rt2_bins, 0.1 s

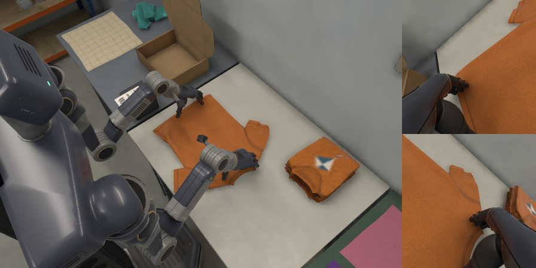R 462 -127 19, -6 0 -100, 100 0 -6, 96, tips 15 -12 123, 21 106 124, 4 105 125, -13 107 122, -28 104 102. L 491 205 19, -6 0 -100, -100 0 6, 96, tips 15 12 123, 21 -106 124, 4 -107 125, -13 -107 121, -28 -104 103. Base. Camera 117 -515 1046, 27 48 -83, 80 -60 -8

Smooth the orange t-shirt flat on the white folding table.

0 133 128 129 128 128 128 2 128 128 128 128 128 128 128 128 128 128 128 128 128 128 128 134 127 128 128 128 128 0 128 128 128 128 128 128 128 128 128 128 128 128 128 128 128 128 128 128
